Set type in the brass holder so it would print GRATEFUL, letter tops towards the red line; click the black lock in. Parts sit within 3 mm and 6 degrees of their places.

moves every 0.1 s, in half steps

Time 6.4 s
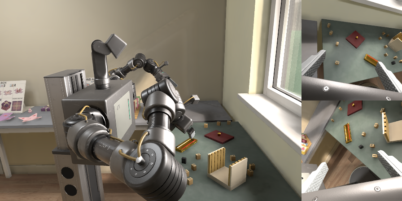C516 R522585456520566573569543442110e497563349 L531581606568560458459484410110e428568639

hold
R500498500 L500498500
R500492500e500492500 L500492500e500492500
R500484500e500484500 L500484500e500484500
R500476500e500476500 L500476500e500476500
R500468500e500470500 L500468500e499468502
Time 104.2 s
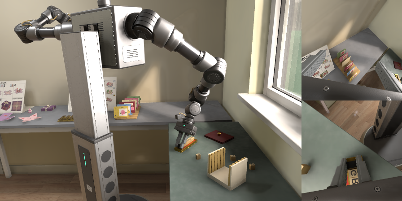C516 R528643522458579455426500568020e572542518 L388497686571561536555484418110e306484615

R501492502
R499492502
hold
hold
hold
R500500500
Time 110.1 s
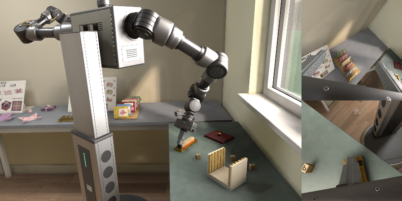C516 R529639523460580456426500568000e576537519 L387497686571560536555484418110e306484615

R500490500
R501472502
R503458503
R503468503
hold
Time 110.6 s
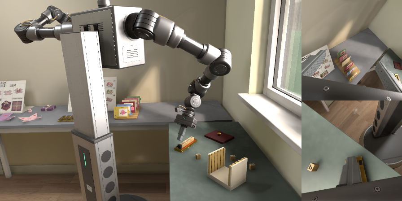C516 R529633523460581457426500568000e578532518 L388497686571561536555484418110e306484616

hold
hold
hold
R505472505498500501540
R511446513497500503540
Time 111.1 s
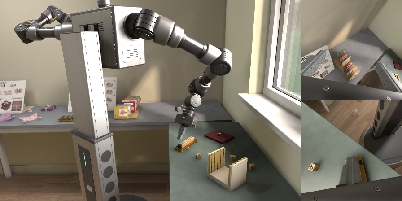C516 R529631523460580456426500568000e579531518 L388497686571560536555484418110e306484616

R516436517497500503540
R515446514498500501540
R511460511498500501540
R506474508499500502531
R501488502
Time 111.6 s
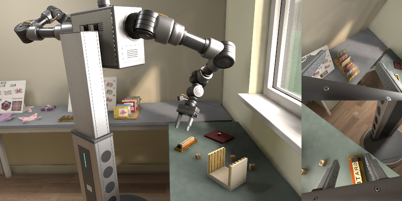C516 R532619527459579455426500568063e582524518 L388497686571560536555484418110e306484616

R502496501
hold
hold
hold
hold
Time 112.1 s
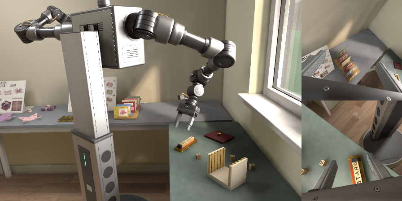C516 R533618527458579455426500568066e583524518 L388497686571560536555484418110e306484616

hold
hold
hold
hold
hold
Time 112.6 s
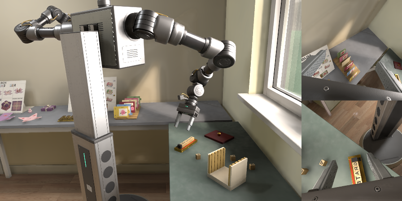C516 R533618527458579455426500568066e583524518 L388497686571560536555484418110e306484616

done
